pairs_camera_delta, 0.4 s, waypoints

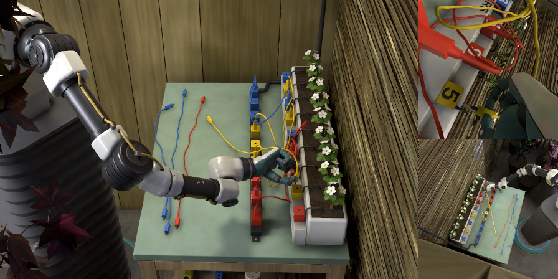R 252 103 1550, 91 38 -18, 40 -64 66, 1, tips 17 34 107, 20 56 109, 6 45 63, -10 43 56, -22 42 50. Base. Camera 1242, -4 -76 -65

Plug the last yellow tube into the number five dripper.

position x=+5 y=+13 z=+14 rotation rx=+3.1 ry=+2.5 rz=-2.9 grip=-1 thumb thumb_x=+2 thumb_y=+13 thumb_z=-7 index index_x=+0 index_y=-13 index_z=-8 middle middle_x=+0 middle_y=+1 middle_z=+0 ring ring_x=+0 ring_y=+0 ring_z=+0 little little_x=+0 little_y=+0 little_z=+0 | base forward=+0 left=+0 turn_left=+0.0
